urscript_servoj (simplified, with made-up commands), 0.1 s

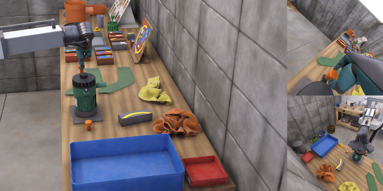R joints -24 92 212 37 -87 -82, 635 387 224, -1 0 -100, -27 96 0, 8, tips 14 26 122, 15 64 122, 7 33 70, -8 29 64, -17 31 57. Torso joints 699. Base. Camera 982 -1386 990, -2 89 -46, 100 3 1
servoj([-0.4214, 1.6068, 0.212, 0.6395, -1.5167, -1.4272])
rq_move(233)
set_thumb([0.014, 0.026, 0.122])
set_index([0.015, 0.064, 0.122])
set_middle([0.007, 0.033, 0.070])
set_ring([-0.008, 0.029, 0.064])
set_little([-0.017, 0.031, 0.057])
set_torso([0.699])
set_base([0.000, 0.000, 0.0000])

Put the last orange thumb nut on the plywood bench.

servoj([-0.4248, 1.6403, 0.203, 0.6250, -1.4802, -1.3200])
rq_move(255)
set_thumb([0.016, 0.047, 0.115])
set_index([0.018, 0.045, 0.118])
set_middle([0.007, 0.033, 0.069])
set_ring([-0.008, 0.029, 0.063])
set_base([0.000, 0.000, 0.0001])
